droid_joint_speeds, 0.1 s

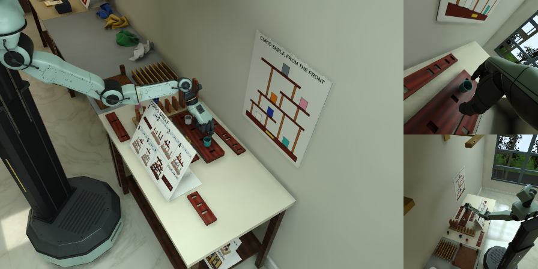R joints -33 45 50 -32 -76 63, 745 324 902, 0 0 -100, 89 -45 -1, 52, tips 19 7 148, 19 105 150, 8 53 90, -14 49 80. Torso joints 693. Base. Camera 1058 -843 2111, -18 67 -72, 95 30 4

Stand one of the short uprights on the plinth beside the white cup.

[-0.34, -0.17, 0.40, -0.10, -0.50, 0.31, 0.55, 0.000, 0.000, 0.000, 0.000, 0.000, 0.000, 0.000, 0.000, 0.000, 0.000, 0.000, 0.000, 0.000, 0.000, 0.000, 0.00]
